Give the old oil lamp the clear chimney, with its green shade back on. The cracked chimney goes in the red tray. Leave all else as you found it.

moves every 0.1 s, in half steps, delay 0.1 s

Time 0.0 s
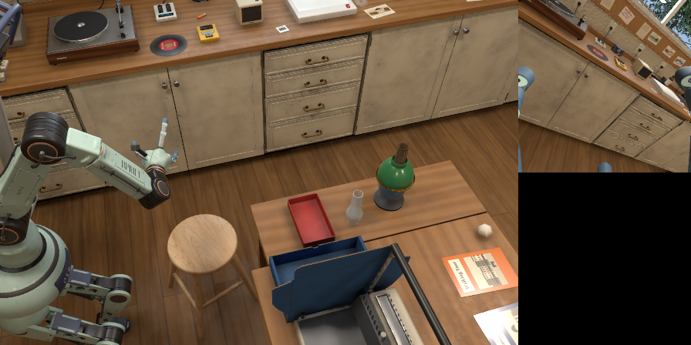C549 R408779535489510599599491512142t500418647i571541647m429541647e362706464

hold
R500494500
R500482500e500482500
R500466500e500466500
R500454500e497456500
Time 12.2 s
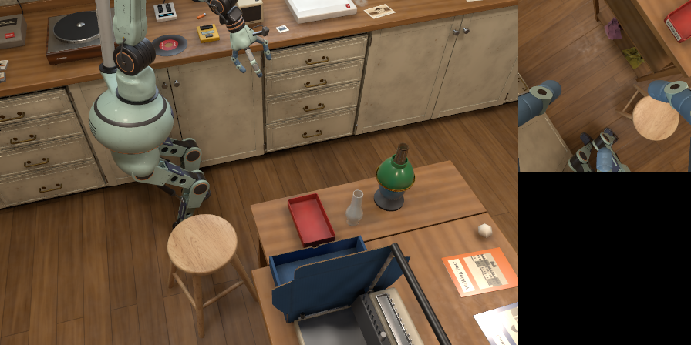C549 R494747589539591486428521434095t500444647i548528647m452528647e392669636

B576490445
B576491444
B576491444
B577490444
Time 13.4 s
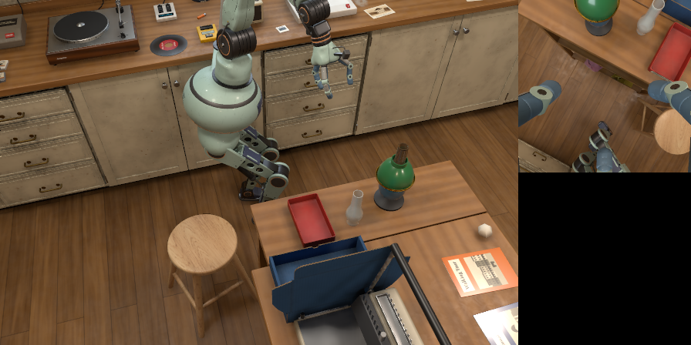C549 R556747558527591469405520476095t500444647i548528647m452528647e488669647

B564492454
B562493455
B560493457
B558493458
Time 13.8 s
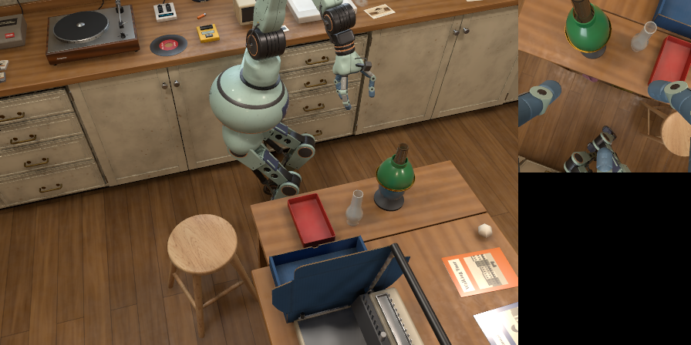C549 R570747544523591466403520489095t500444647i548528647m452528647e515669641

B557494459
B555494460
B552494462
B548495465
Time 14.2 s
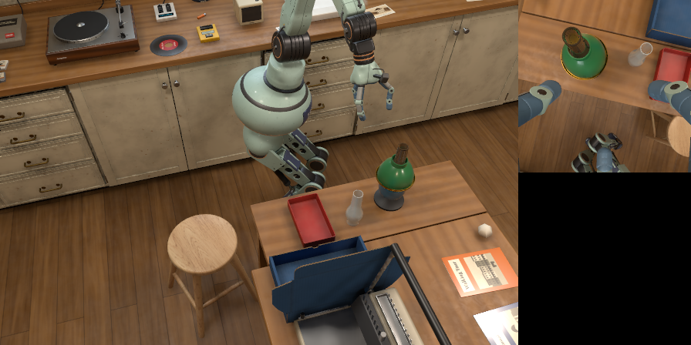C549 R581747530519591463402521501095t500444647i548528647m452528647e539669633

B544496468
B542496469
B539496472
B536496474
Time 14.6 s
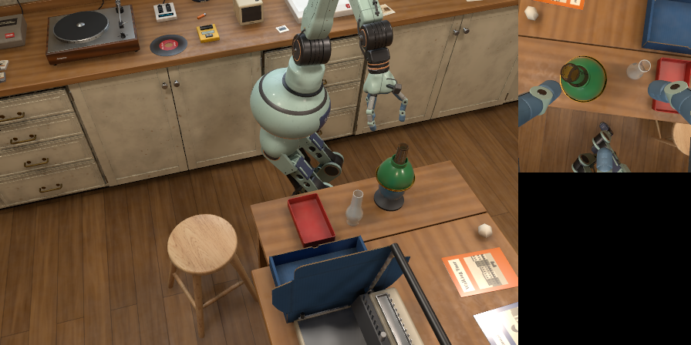C549 R588747518515591462403520511095t500444647i548528647m452528647e557669625

B533497476
B529497479
B525498482
B521498485
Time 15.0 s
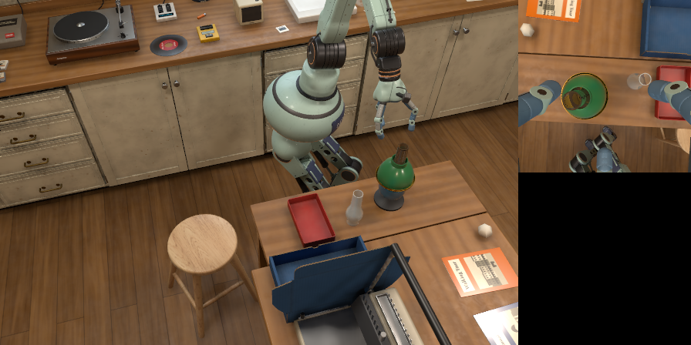C549 R592747509512591461404520518095t500444647i548528647m452528647e569669617

B518498487
B515499489
B511499492
B507499495
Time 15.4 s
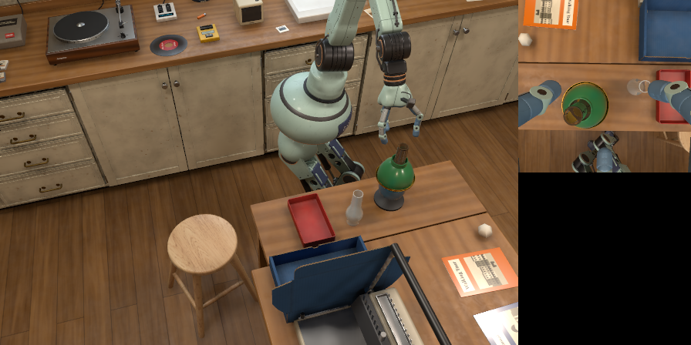C549 R594747504511591460404520521095t500444647i548528647m452528647e576669613

hold
hold
hold
hold
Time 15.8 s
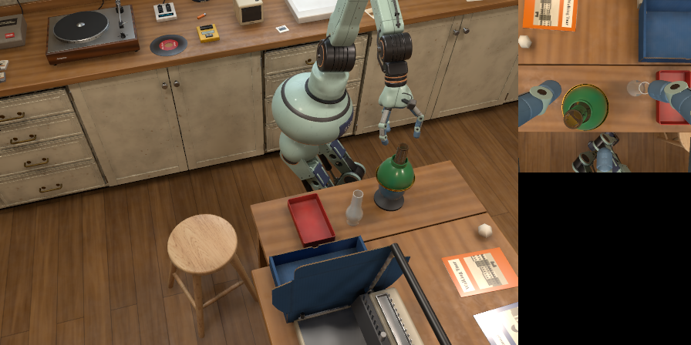C549 R594747504511591460405520522095t500444647i548528647m452528647e577669612

hold
R510516507509498502500t500505500i496498500m504498500
R519536515516496506500
R531554520524494509500t500505500i496497500m504498500
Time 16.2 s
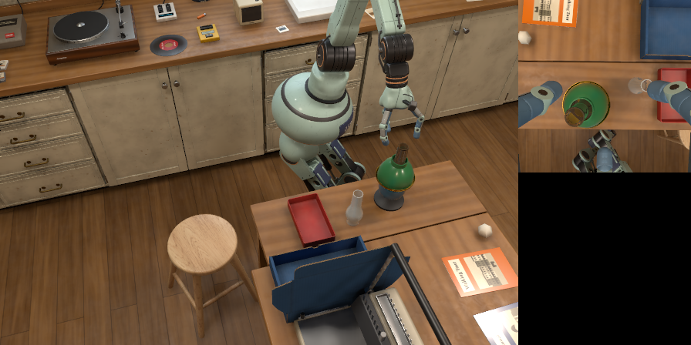C549 R595749505510593464404518522091t500447647i547527647m453527647e577669611

R537564525529492510500t500504500i496497500m504497500
R538574527532492510500t500504500i496497500m504497500
R537584525533492508500t500504500i495498500m504497500
R526588516526492507500t500505500i495498500m504498500
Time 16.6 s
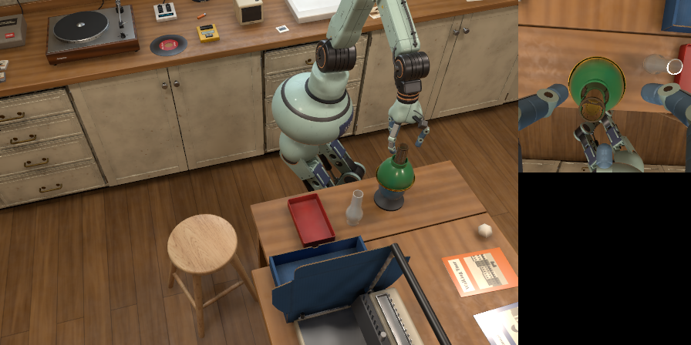C549 R603764511504599485402507519080t500452647i542524647m458524647e580671600

R515588508520494505500t500505500i496498500m505498500
R504574504513496504500t500505500i496497500m505498500
R500554500509498502500t500505500i496497500m504498500
R500528500t500505500i496498500m504497500
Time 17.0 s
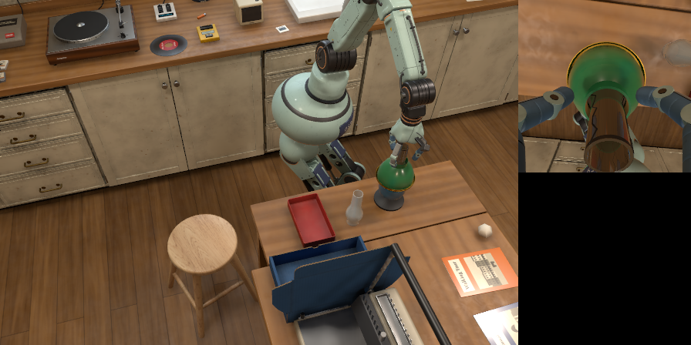C549 R606782513500600499401500515069t500458647i537521647m463521647e585676587

R500508500t500506500i495498500m504497500
Rt500506500i495498500m504497500
Rt500506500i496497500m505498500
Rt500506500i496497500m505498500
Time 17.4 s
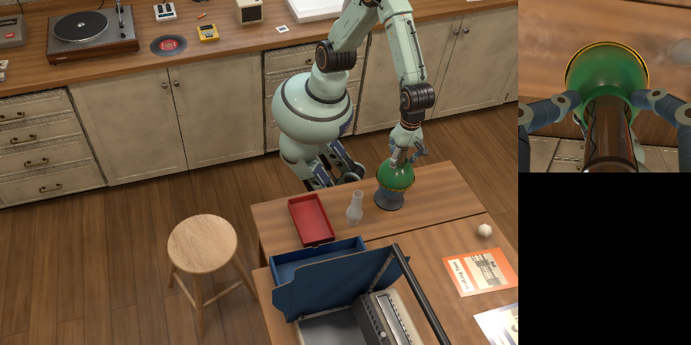C549 R606784513500600500401500515056t500466647i532519647m468518647e586677585

Rt500506500i496497500m505498500
Rt500501500i499500500m504497500
Rm504497500
Rm504497500
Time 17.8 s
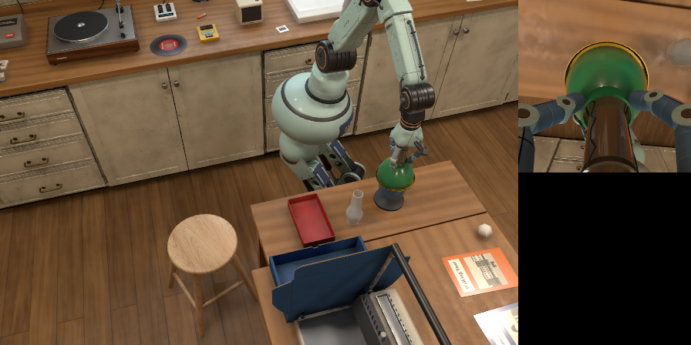C549 R606784513500600500401500515049t500468647i530518647m473515647e586677585

Rt500505499i496497499m503498499
R500496500t500510497i489493497m508495497
R500476500t500515495i483490494m514492494
R500450500t500515495i482489493m516491493
R500426500t500514495m516491493
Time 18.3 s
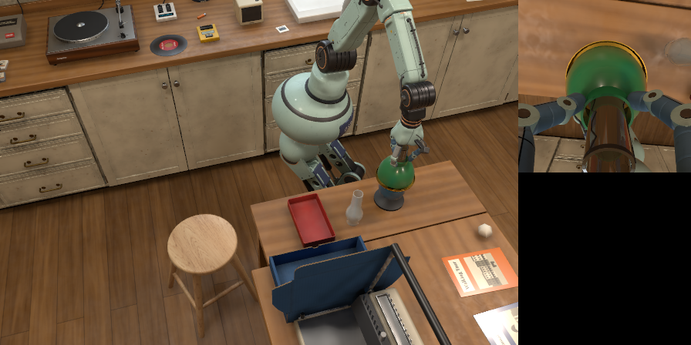C549 R606780513500600500401500515046t500471647i529517647m475515646e585677586

R500408500
R501396499
R504396498501498501500
R517398499501496501500
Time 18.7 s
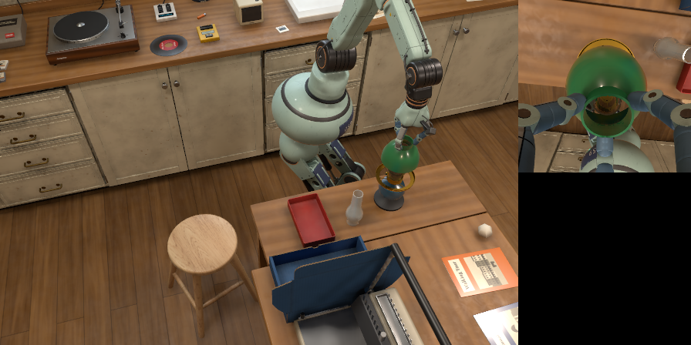C549 R606760513500600500401500515045t500471647i529517647m475515646e583674592

R537406501500492500500
R565434503500488500500
R591460504500482500500
R604486505500480500500
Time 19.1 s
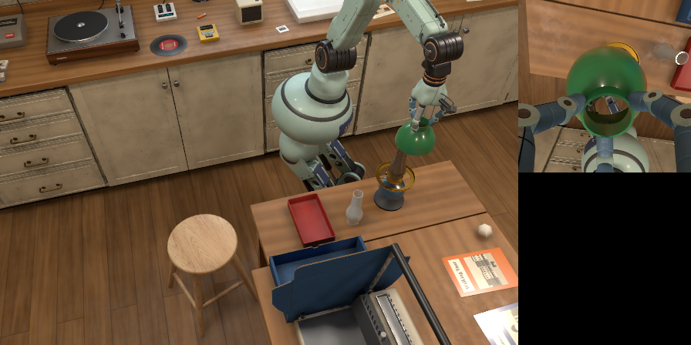C549 R616743513500600500400500508045t500471647i529517647m475515646e584673594

R606502505501478499500
R605514507501478499500
R598528505501480499500
R584552506500484500500
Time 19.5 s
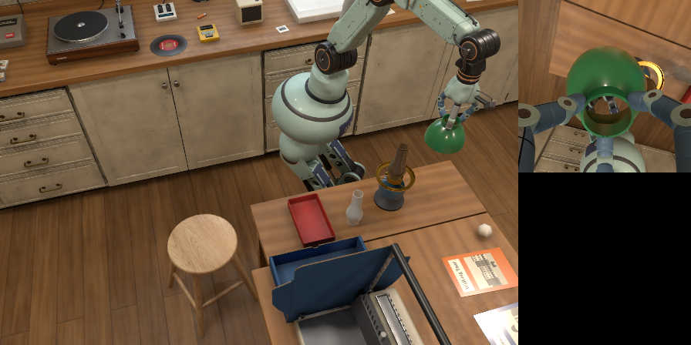C549 R639744514499600500400499492045t500471647i529517647m475515646e592678588

R565574503499488499500
R540592501500492497500
R517602502
R504606501
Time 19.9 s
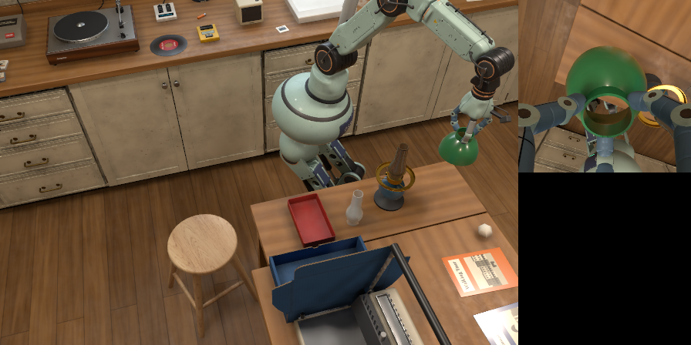C549 R651761515499600500401499484045t500471647i529517647m475515646e599683583

R500604500
R499606501
R499604501
R499604501
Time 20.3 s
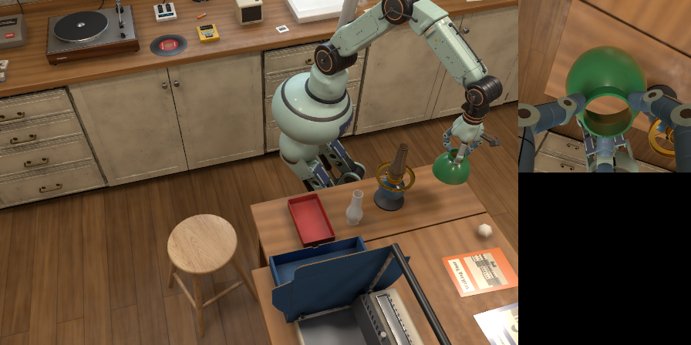C549 R651784515500600501401500484045t500471647i529517647m475515646e603687579

R497602500
R497594500
R500578500
R500558500
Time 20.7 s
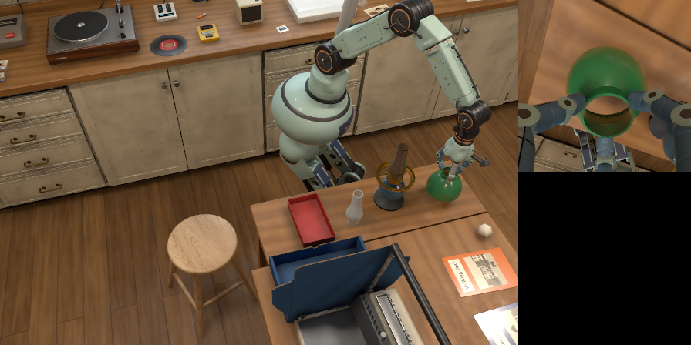C549 R651805515500600501401500484045t500471647i529517647m475515646e608694573

R500538500
R499528501
R499520501
R499512501500498500500
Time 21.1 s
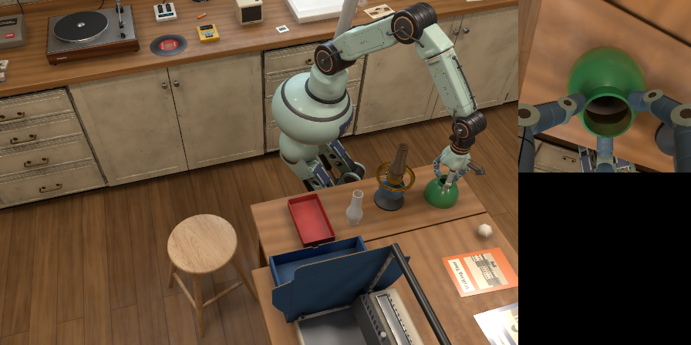C549 R651814515500600500401500484045t500471647i529517647m475515646e610698570

R500504500
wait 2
Rt500507498i491495497m508495497
R500500500t500499500i499500500m501500500
Rt500498500i502501500m498501500
R500496500t500496500i503502500m497502500
R500476500t500489500i509505500m491505500
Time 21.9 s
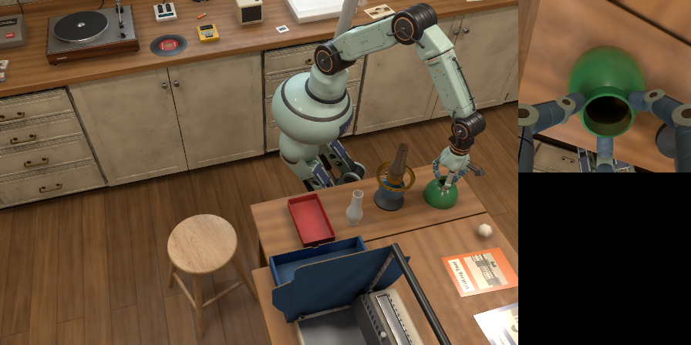C549 R651815515500600500401500483049t500469647i530518647m474516647e610698570

R500452500t500488500i510505500m489506500
R497428500499502499500t500492500i505502500m492504500
R496412499496504499500i501500500
R492400500493508496500i499499500
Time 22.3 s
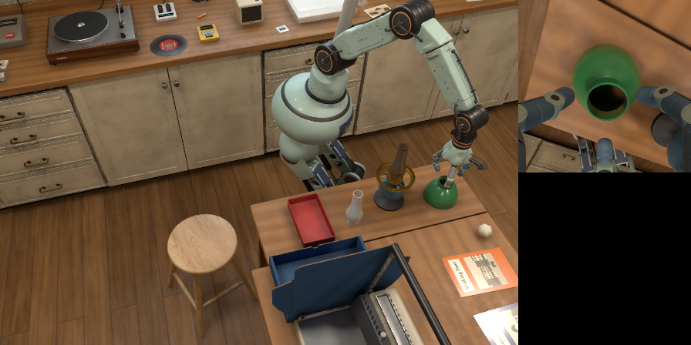C549 R651805515500600500401500483070t500457647i539523647m464521647e608694573

R487400502490510493500
R485398502487512494500
R485398502487512494500
R485398502488512492500
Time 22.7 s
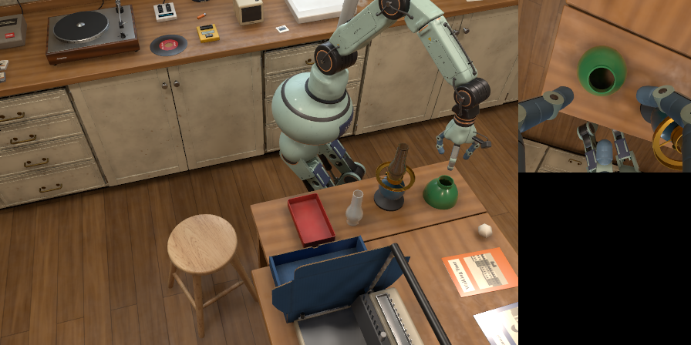C549 R648783515504600492401504490070t500457647i538522647m463521647e600683583

R482398502488512492500
R466404504487512494500
R449414505487512494500
R428436507487512494500
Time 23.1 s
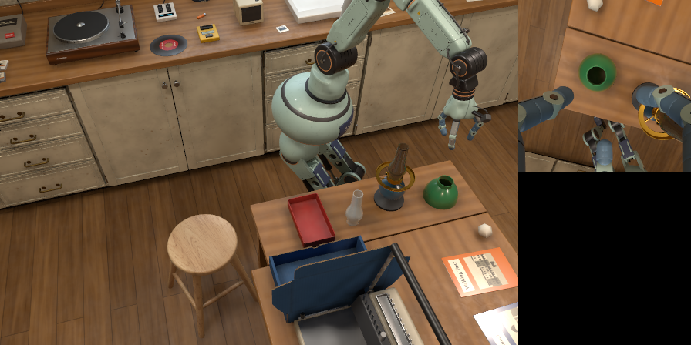C549 R644761516509598481400509499070t500457647i538522647m463521647e590675595

R413458507487512494500
R401480507490512493500
R400496509491510495500
R404504507491508498500
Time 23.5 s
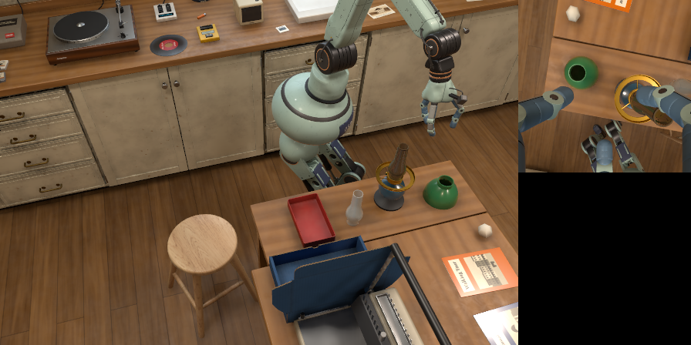C549 R625751517513595472401515507070t500457647i538522647m463521647e579669609

R410506507491506498500
R427504506494506497500
R449502505496504499500
R473502503
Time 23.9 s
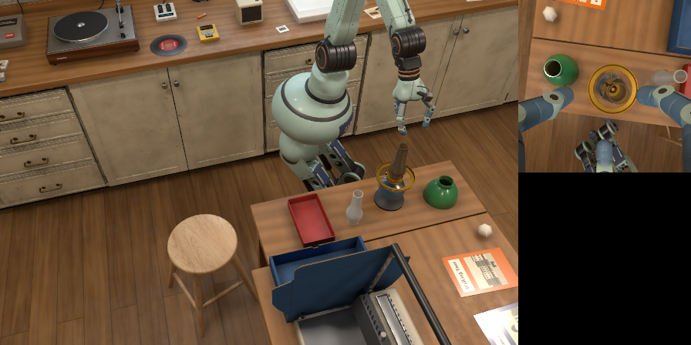C549 R607752519514593465402519511070t500457647i538522647m463521647e575668620

hold
hold
hold
R502524491500502500500t500505500i495497500m504498500
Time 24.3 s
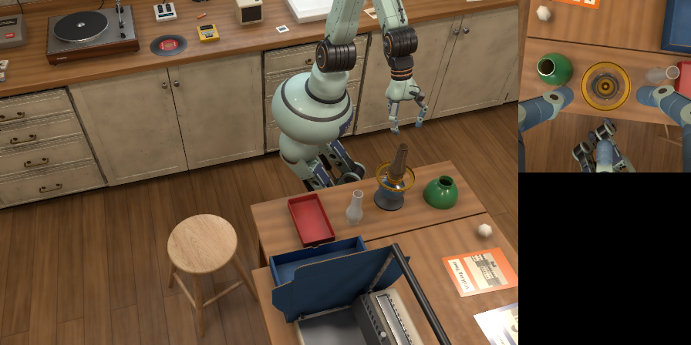C549 R603752519514592464402519511070t500457647i538522647m463521647e575668621

R505552483
R507576477t500506500i495497500m504498500
R507584477t500506500i495497500m504498500
R508574483t500506500i495497500m504497500
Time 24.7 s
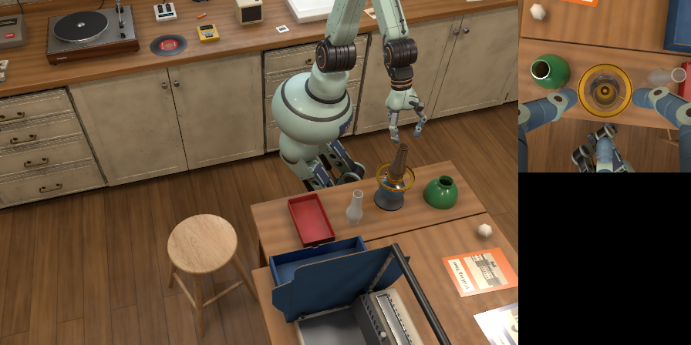C549 R604762516514592465403519512061t500462647i533519647m466520647e577668615

R505554488t500506500i495497500m504497500
R501530496t500506500i495497500m504497500
Rt500506500i495497500m504498500
Rt500506500i495497500m505498500
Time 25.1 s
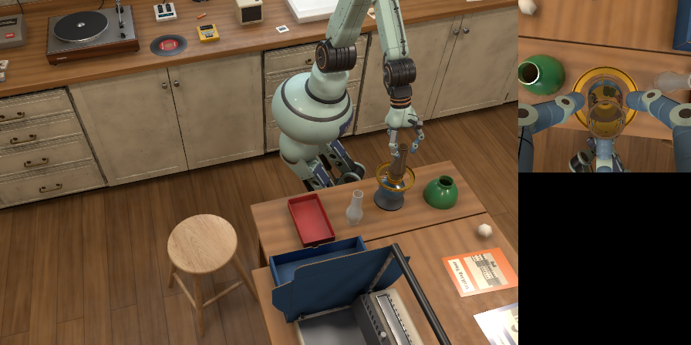C549 R605774513514592465403519512048t500470647i528516647m471516647e579670606

Rt500506500i495497500m504498500
Rt500506500i495497500m504498500
Rt500506500i495497500m504498500
Rt500501499i499500499m504498500
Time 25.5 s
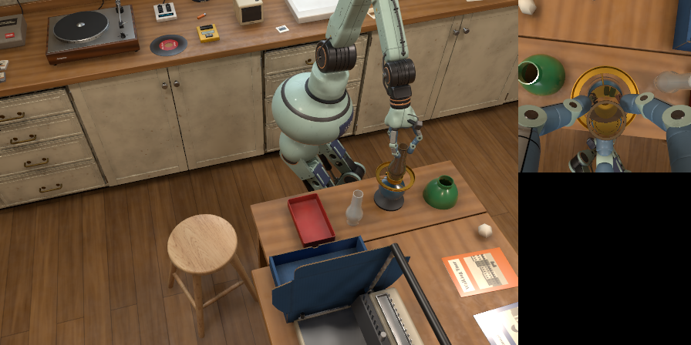C549 R605774513514592464403519512035t500477647i522513647m476514647e579670606

Rm504497500
Ri500499499m504497500
Rm502499500
Rt500506498i493496497m505497497
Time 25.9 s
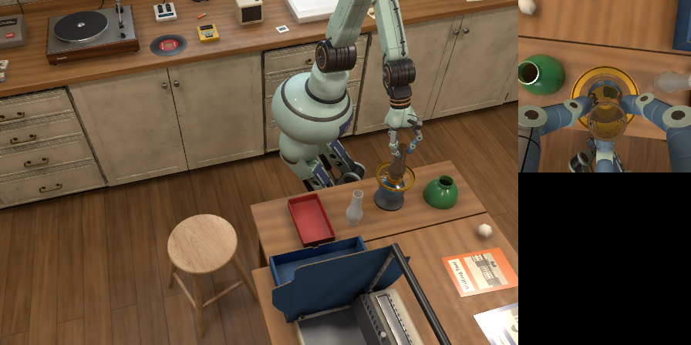C549 R605774513514592464403519512032t500477647i522513647m480511647e579670606

Rt500510496i488493495m510495495
R500496500t500510496i487493495m511494495
R501480499
R500462497i488492495
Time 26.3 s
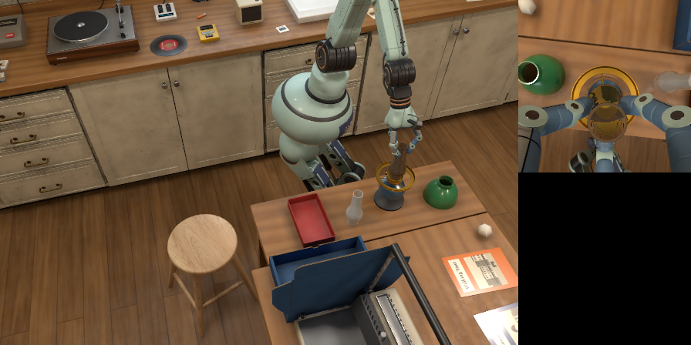C549 R605774513514592464403519512029t500479646i521513646m481511646e579670606

R497448500m511494495
R491438498500502500500t500510496
R465438487501508501500i487491494m512493494
R435446476503516500500t500512495i485490493m514492493
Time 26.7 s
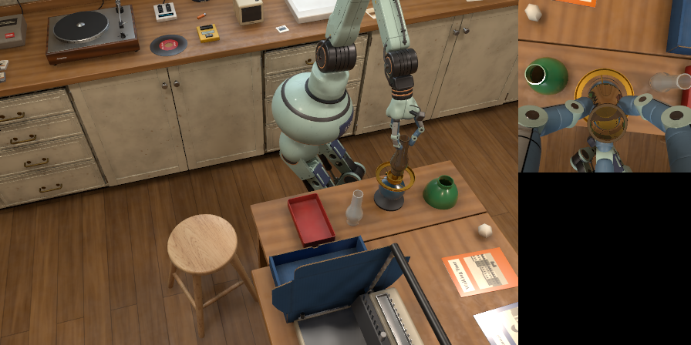C549 R604764513514592464403519512029t500479646i520513646m481511646e578669611

R412468469503522500500i484490492m515492492
R402494465503524500500
R398504464503524503500t500512495
R398506464503526503500m514492493
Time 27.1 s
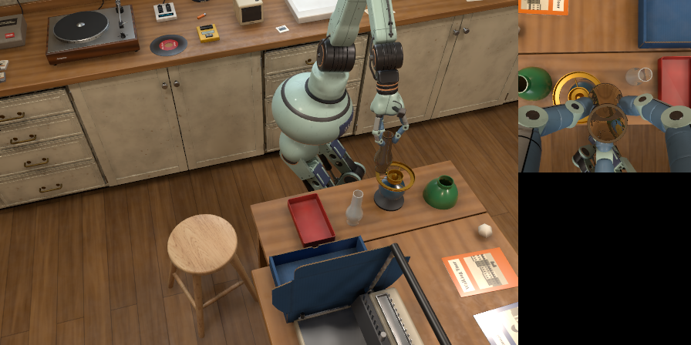C549 R587756507509593465406519527028t500479646i520512646m481511646e577669610

R395508464501526501500
R395506464501526501500
R395508464503526503500
R398512464503524503500
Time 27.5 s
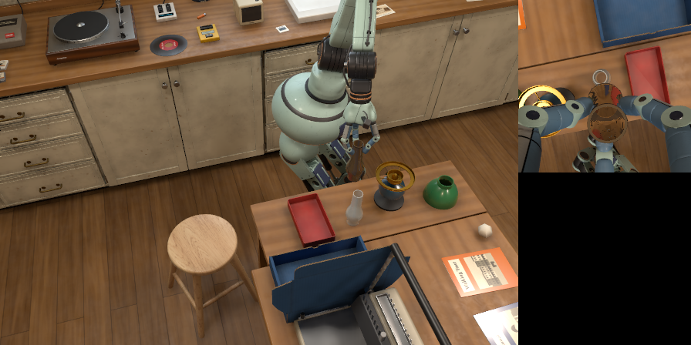C549 R564758499502594466412518544028t500479646i520513646m481510646e575670601

R402526465501524501500
R408546467501522501500
R427570474501518501500
R448590483501514501500
